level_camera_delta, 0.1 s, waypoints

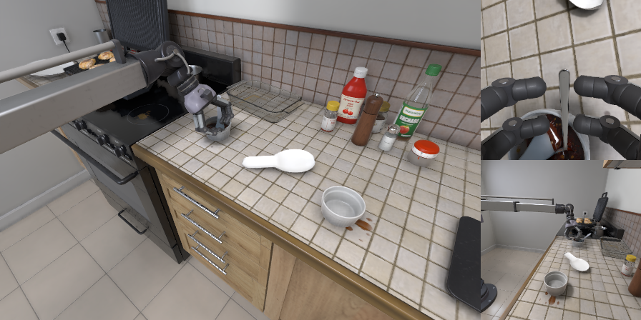R -64 411 622, 55 83 -10, -64 34 -69, 20, tips 18 -18 131, 18 18 131, -18 18 131, -18 -18 130. Camera 476, -1 66 75, 100 2 0

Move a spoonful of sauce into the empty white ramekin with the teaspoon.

R500509500500501501501t500501500i500500500m500502500r500499500
